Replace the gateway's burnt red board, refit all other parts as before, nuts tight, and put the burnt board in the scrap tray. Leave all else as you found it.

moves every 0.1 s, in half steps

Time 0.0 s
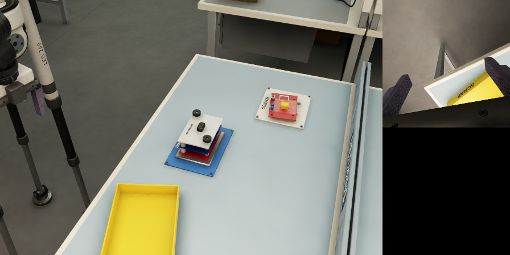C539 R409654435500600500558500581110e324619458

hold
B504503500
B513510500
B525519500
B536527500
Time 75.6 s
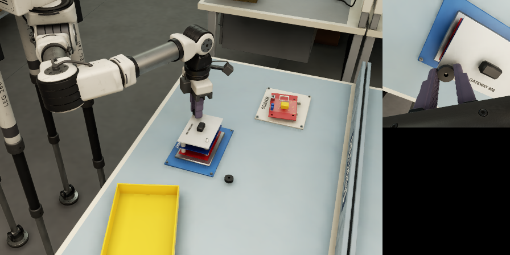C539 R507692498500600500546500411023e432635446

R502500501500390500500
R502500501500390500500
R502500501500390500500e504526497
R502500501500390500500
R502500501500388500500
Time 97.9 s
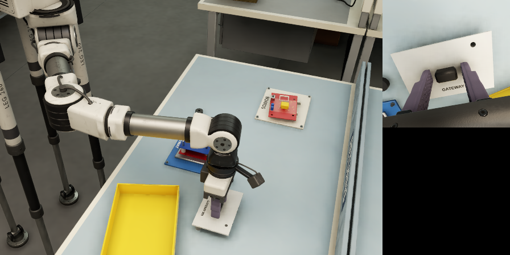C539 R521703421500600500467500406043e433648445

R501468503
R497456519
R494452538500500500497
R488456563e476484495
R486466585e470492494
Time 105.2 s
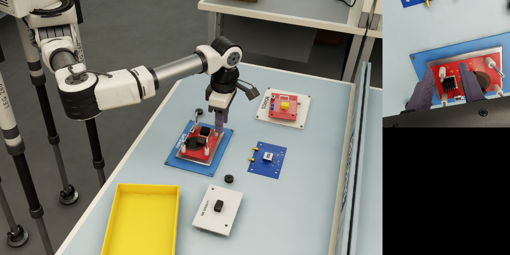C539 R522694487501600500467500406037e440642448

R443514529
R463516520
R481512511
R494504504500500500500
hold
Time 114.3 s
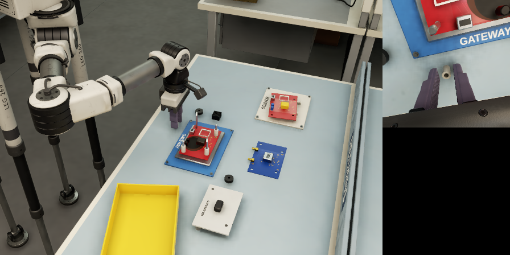C539 R492707505500600500467500406022e425648443

R500478500
R502462487
R507446468
R512444441
R515452418
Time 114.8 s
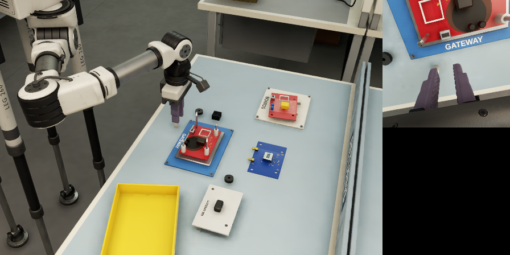C539 R494695496500600500467500406022e421643443

R517466403
R518480397
R517496410
R512514432
R509530460
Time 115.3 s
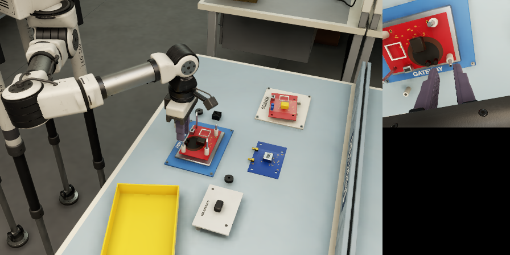C539 R498693475500600500467500406022e413643442

R504542484
R501542498e501530498
R500532500e503526499
R500520500e498512499
Re502502501
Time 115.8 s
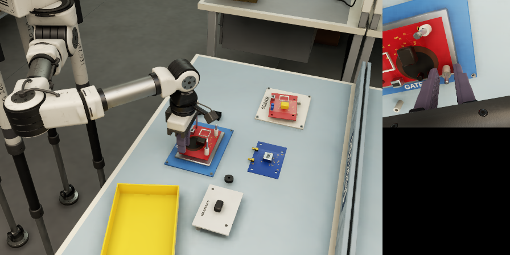C539 R498702472500600500467500406022e413648441

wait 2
R500500500
R500500500500500500486
hold
R500500500
hold
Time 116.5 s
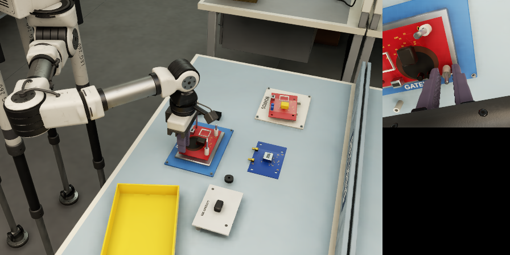C539 R498702472500600500467500406012e413648441

hold
hold
R500492500
R500476500
R500458500
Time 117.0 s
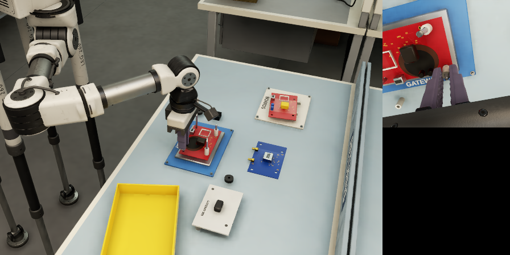C539 R498698472500600500467500406011e413647441

R500446500
R492452503
R477470506
R457502510
R439536514
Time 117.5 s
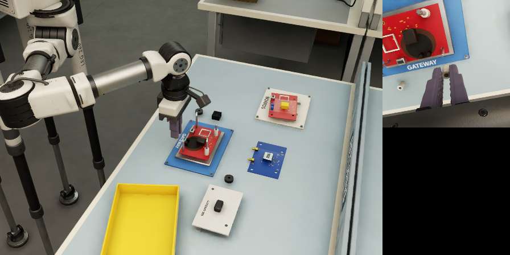C539 R492692474500600500467500406011e409643441

R436560517
R448570514
R469562509
R487544503
R497526501
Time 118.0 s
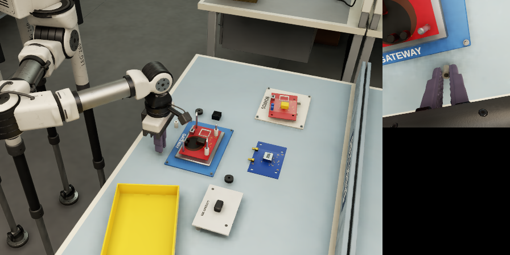C539 R482707476500600500467500406011e398650441

R500510500
hold
hold
hold
R500502500500500500511
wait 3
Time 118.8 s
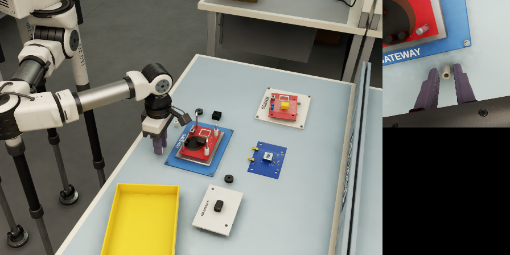C539 R482707476500600500467500406022e398651441

R500498500
R500484500
R503466499
R522448496
R545436491e547472499
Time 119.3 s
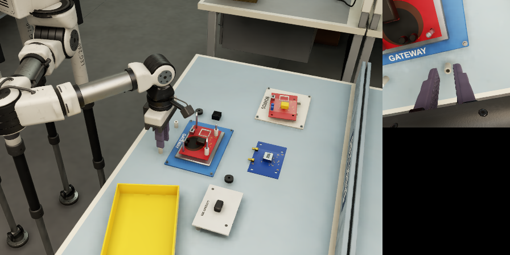C539 R484701476501600500467500406022e400647441

R570438486e567474500
R590446481
R600460479
R597474482
R577494485
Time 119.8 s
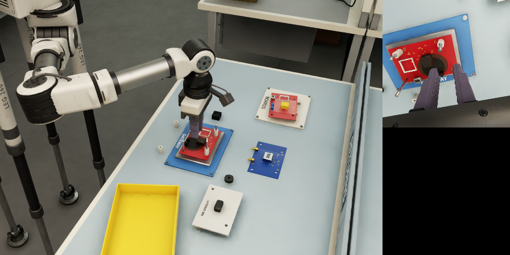C539 R507688471500600500467500406022e421640443

R553516489
R527548491
R510568498
R500562500
R500542500
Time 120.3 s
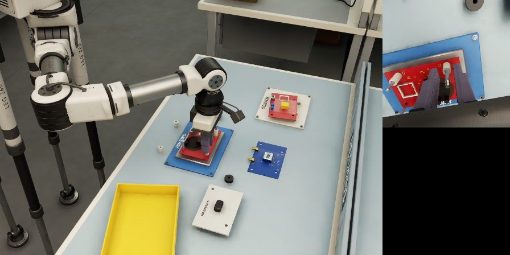C539 R514700470500600500467500406022e427646444

R498520499
hold
R500500500
hold
R500500500500500500486
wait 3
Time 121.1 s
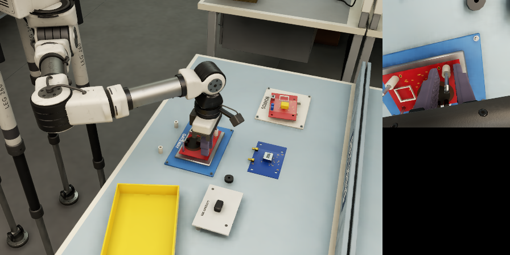C539 R514702470501600500467500406022e427647444

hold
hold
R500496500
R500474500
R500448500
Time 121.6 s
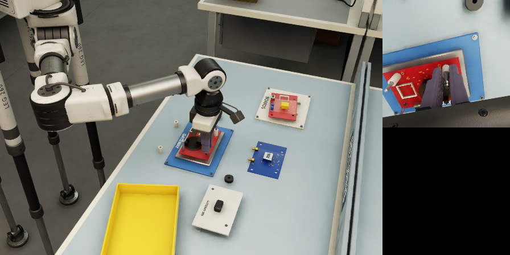C539 R514698470501600500467500406011e427646444

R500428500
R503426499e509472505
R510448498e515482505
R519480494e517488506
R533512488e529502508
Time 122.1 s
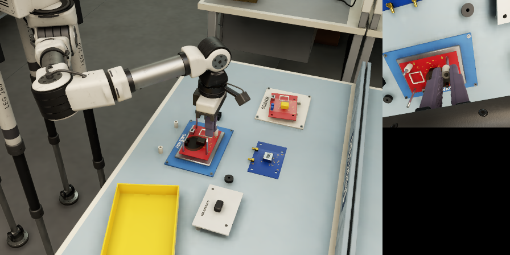C539 R517686469500600500467500406012e429639445

R546536485
R553558484500500500500
R554570482
R540568487
R524560492
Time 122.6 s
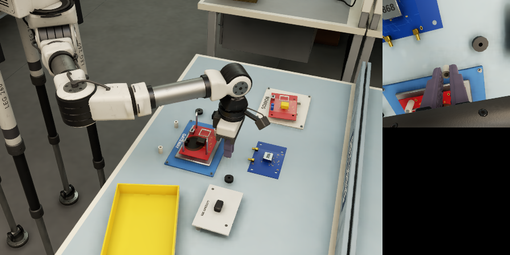C539 R529700465500600500467500406011e440646448

R512546495
R505532498500500500500
R500516500
hold
hold
